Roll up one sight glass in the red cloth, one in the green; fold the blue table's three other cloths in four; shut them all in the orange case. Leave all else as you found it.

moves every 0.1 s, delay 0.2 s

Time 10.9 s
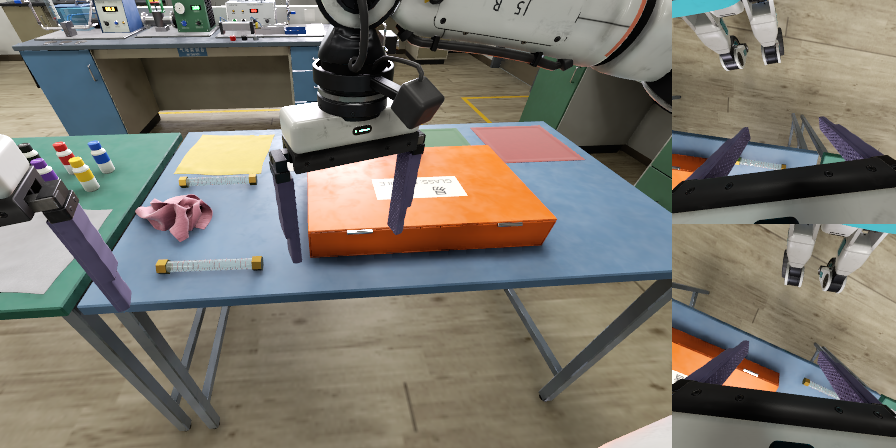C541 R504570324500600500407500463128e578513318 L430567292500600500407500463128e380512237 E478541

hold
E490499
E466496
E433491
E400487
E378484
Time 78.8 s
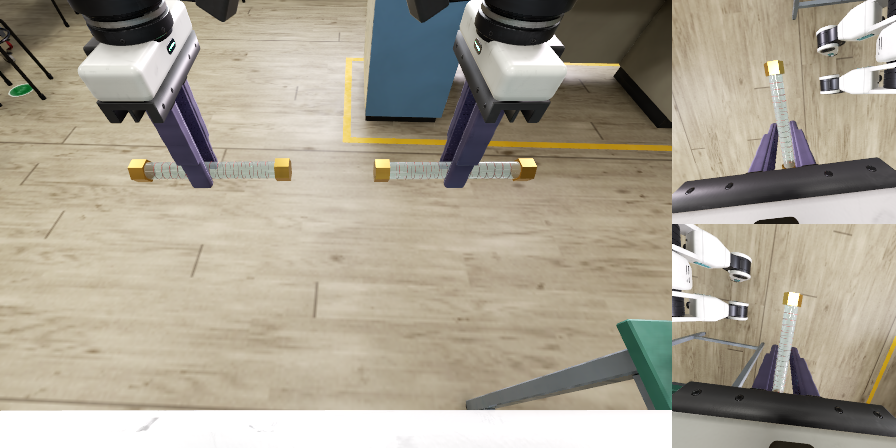C555 R538574323500600500500500600022e603504286 L458574323500600499500499400022e393507285 E500555

hold
hold
B506500499
B516500498
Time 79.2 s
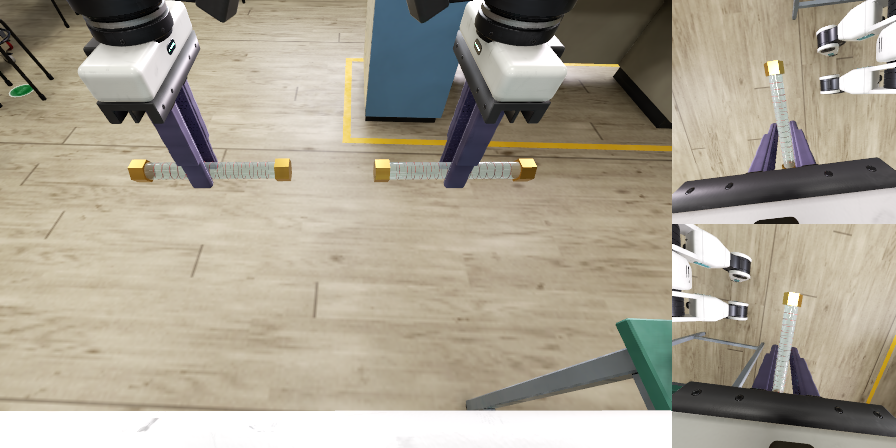C555 R538574323500600500500500600022e603504286 L458574323500600500500500400022e393507285 E500555

B527500497
B538500496
B547500495
B555500493
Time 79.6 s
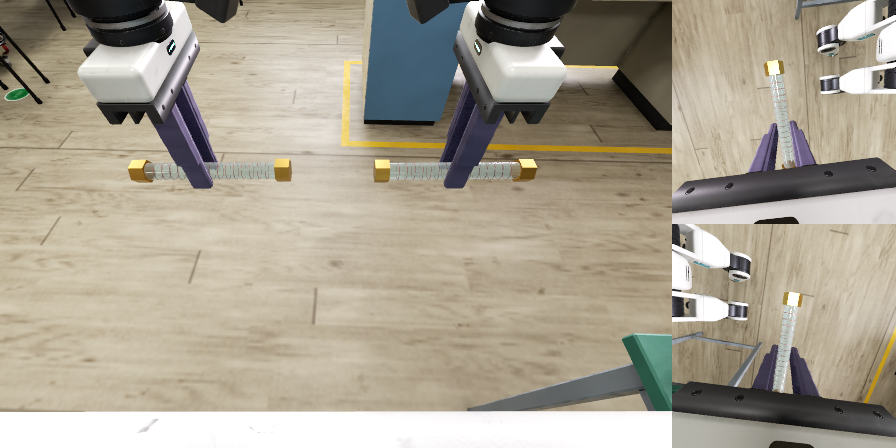C555 R538573323500600500500500600022e603504285 L458574323500600500500500400022e393507283 E500555

B560499493
B564499492
B566499492
B566500492
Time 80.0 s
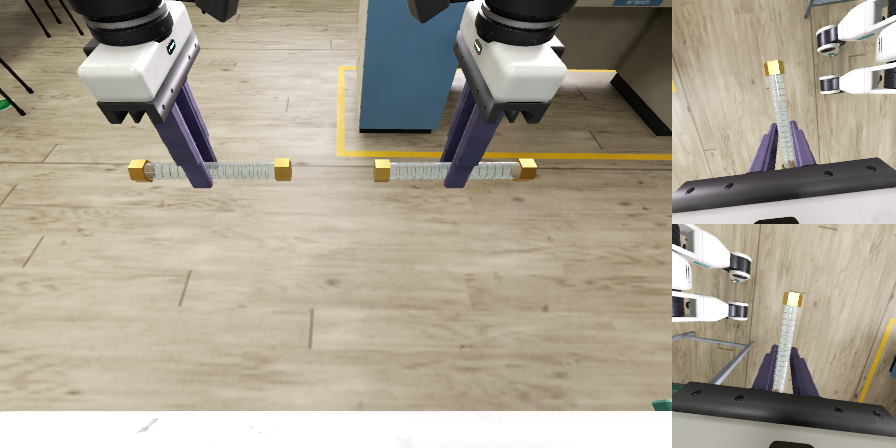C555 R538574323500600500500500600022e603504286 L458574323500600500500500400022e393507285 E500555

B564500493
B560500493
B554500494
B546500494
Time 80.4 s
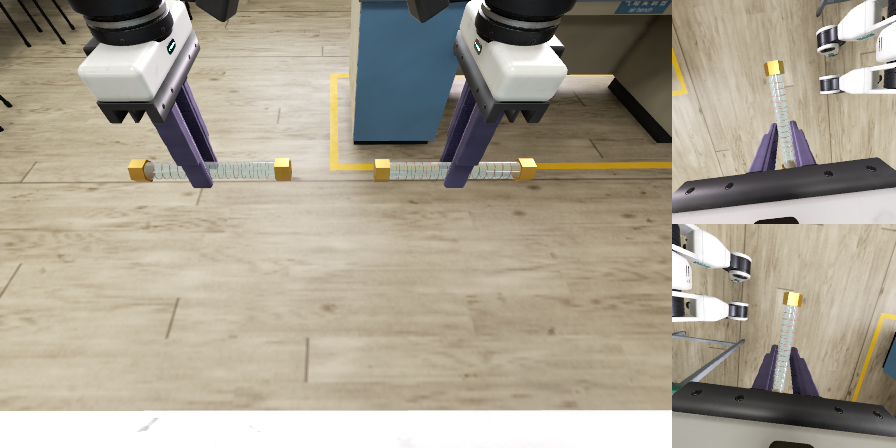C555 R538574323500600500500500600022e603504283 L458574323500600500500500400022e393507281 E500555

B537499495
B528499497
B517500498
B507500499
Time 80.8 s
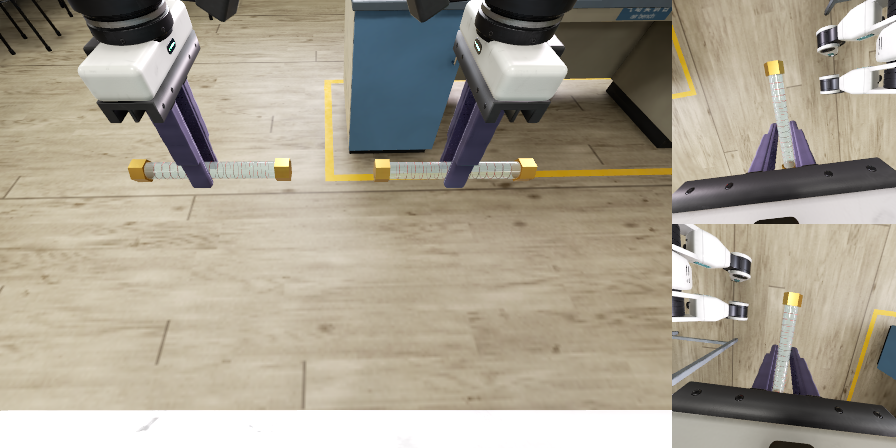C555 R538574323500600500500500600022e603504285 L458574323500600499500499400022e393507283 E500555

B503500496
B507500490
B514500483
B520500477
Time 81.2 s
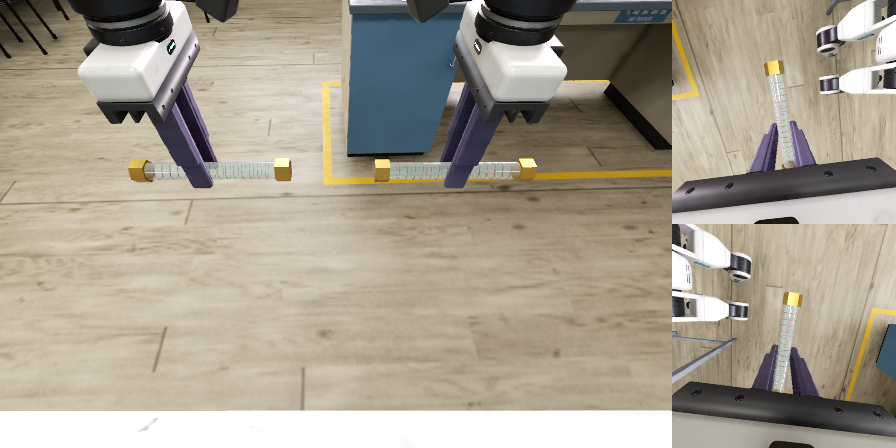C555 R538573323500600500500500600022e603504287 L458573323500600500500500400022e393507285 E500555

L501500501 B526500470
B531499464
R501500500 B536498458
B540498452
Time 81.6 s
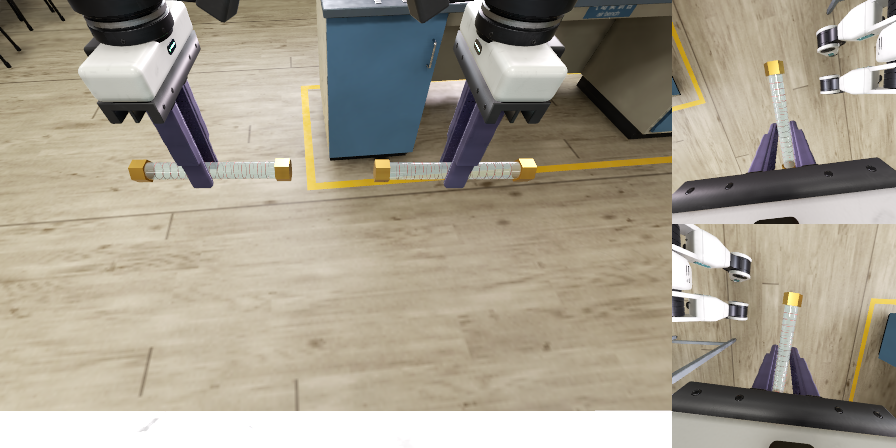C555 R538573323500600500500500600022e602504286 L458574323500600500500500400022e392507282 E500555

B544498446
B548498442
B552497437
B556496433
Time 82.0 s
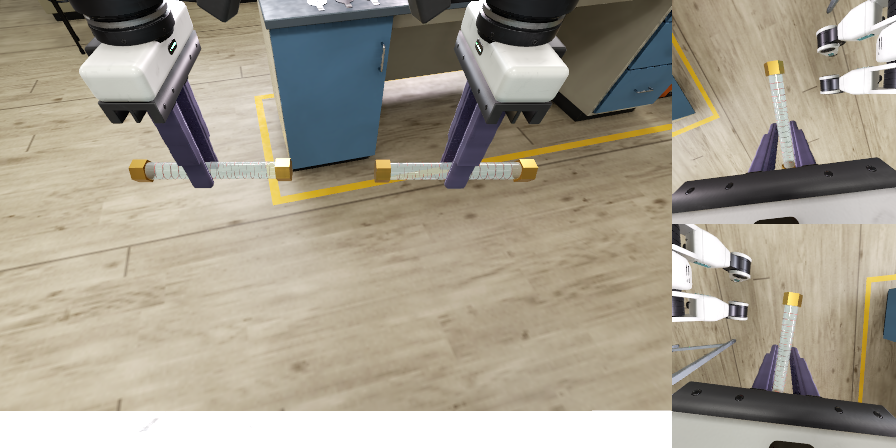C555 R538573323500600500500500600022e602504286 L458574323500600500500500400022e392507280 E500555

R501500500 B559496429
B562496425
L501500500 B564495422
B566495420
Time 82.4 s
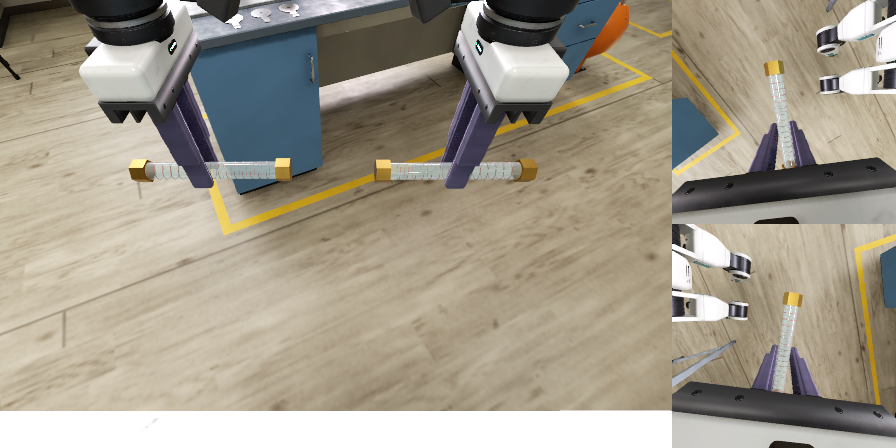C555 R538574323500600500500500600022e602504286 L458574323500600500500500400022e391507279 E500555

B568495418
B569495417
B569495416
L501499500 B570494416
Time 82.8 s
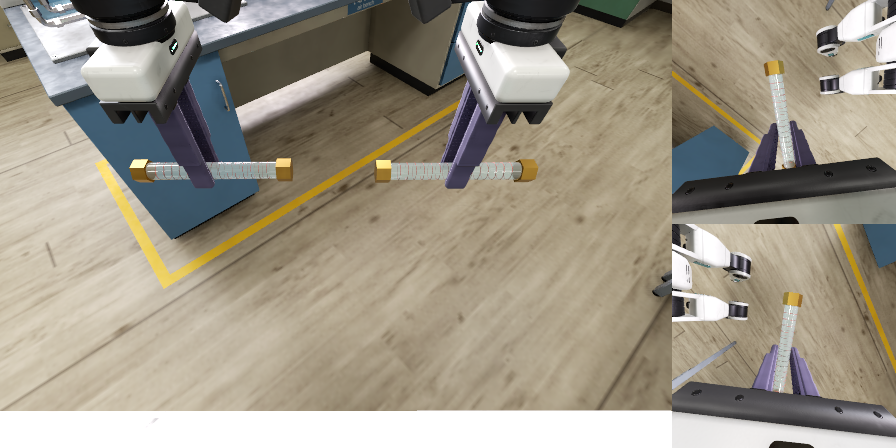C555 R538574323500600500500500600022e602504286 L458574323500600500500500400022e391507278 E500555

B570494416
B569495417
B567495418
B566495420
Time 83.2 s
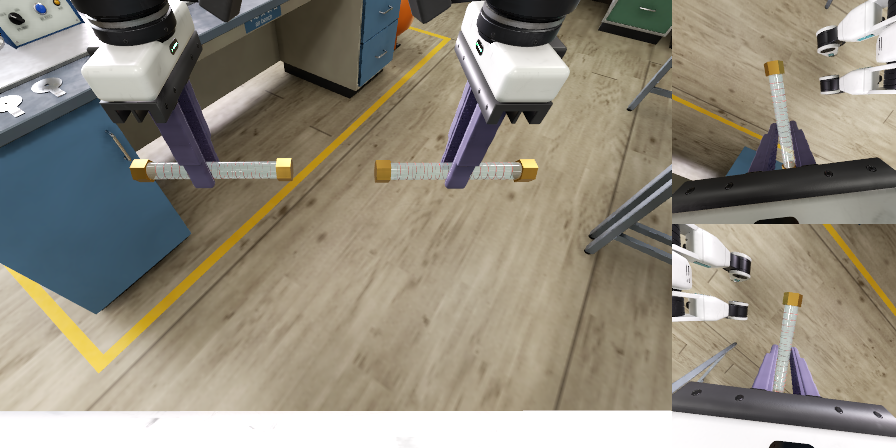C555 R538574323500600500500500600022e601504285 L458574323500600499500499400022e391507278 E500555

B564495422
B562496425
B559496429
B556497433
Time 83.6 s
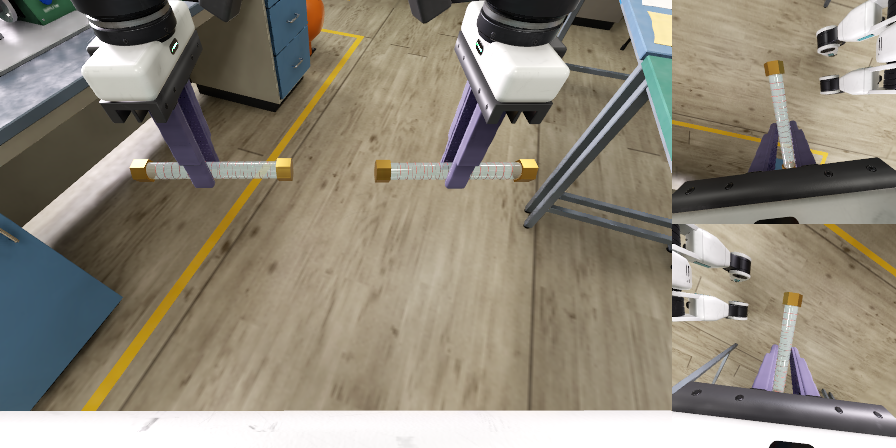C555 R538574323500600500500500600022e602504285 L458574323500600499500499400022e392507279 E500555

B553497436
B549497441
B544498446
L499499499 B540498452
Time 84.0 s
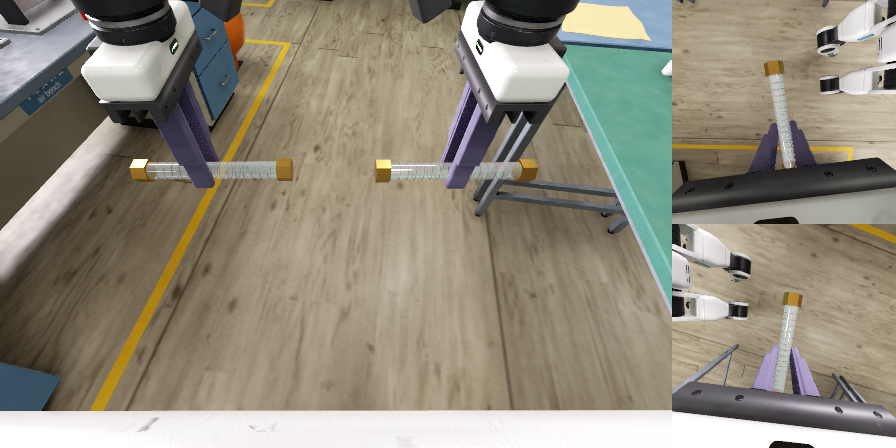C555 R538574323500600500500500600022e602504286 L458574323500600499500499400022e392507280 E500555

B535499458
B530499464
B525499469
B520500476
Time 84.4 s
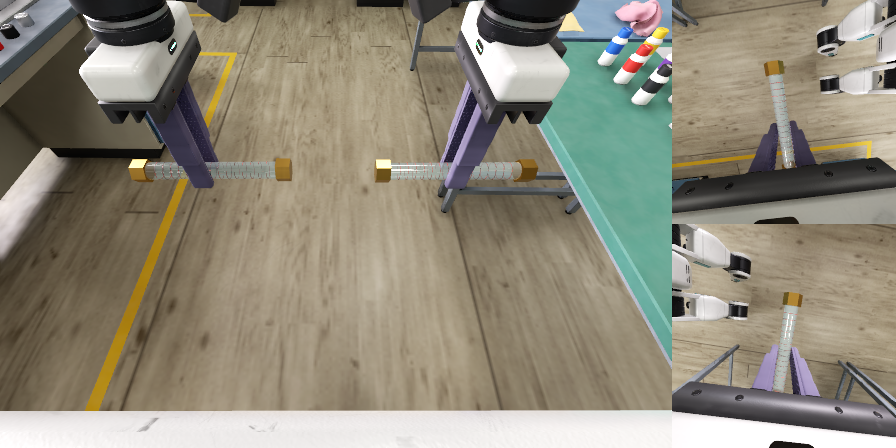C555 R538574323500600500500500600022e603504286 L458574323500600499500499400022e392507282 E500555

R499499500 B515500482
L499499499 B509500489
B504500496
B506500500
